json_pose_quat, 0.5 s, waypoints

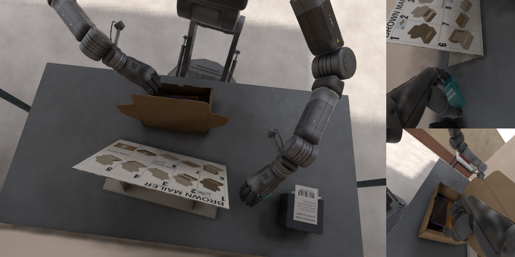R 360 -101 913, 0 14 -99, 1 99 14, 30, tips 15 25 124, 21 69 126, 4 70 126, -13 70 122, -28 72 109. L 590 367 844, 28 23 -93, -67 74 -1, 84, tips 15 1 125, 21 -99 125, 4 -99 125, -13 -92 122, -28 -94 108. Base. Camera 696 165 1655, -29 -8 -95, -32 95 1
{"right": {"position": [0.360, -0.101, 0.913], "rotation": [0.001, 0.003, 0.998, 0.070], "gripper": 0.030, "thumb": [0.015, 0.025, 0.124], "index": [0.021, 0.069, 0.126], "middle": [0.004, 0.070, 0.126], "ring": [-0.013, 0.070, 0.122], "little": [-0.028, 0.072, 0.109]}, "left": {"position": [0.590, 0.367, 0.844], "rotation": [0.174, -0.353, 0.917, 0.059], "gripper": 0.084, "thumb": [0.015, 0.001, 0.125], "index": [0.021, -0.099, 0.125], "middle": [0.004, -0.099, 0.125], "ring": [-0.013, -0.092, 0.122], "little": [-0.028, -0.094, 0.108]}, "base": [0.000, 0.000, 0.000]}

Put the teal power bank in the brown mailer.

{"right": {"thumb": [0.015, 0.024, 0.125]}, "left": {"position": [0.480, 0.298, 0.913], "rotation": [0.172, -0.353, 0.918, 0.059], "gripper": 0.070, "thumb": [0.016, -0.028, 0.124], "index": [0.021, -0.080, 0.127], "middle": [0.004, -0.087, 0.125], "ring": [-0.013, -0.093, 0.122]}}
